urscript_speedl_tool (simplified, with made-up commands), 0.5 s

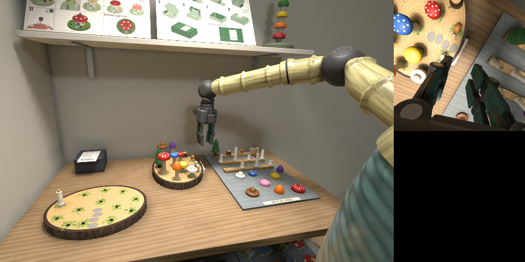R 50 317 911, -1 100 0, 90 1 43, 36. Base. Camera 480, 1 29 96, 100 -4 0

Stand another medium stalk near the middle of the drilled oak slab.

speedl(in_tool([0.031, 0.192, 0.054, 0.00, 0.00, 0.00]), a=5)
rq_move(173)
set_base([0.000, 0.000, 0.000])
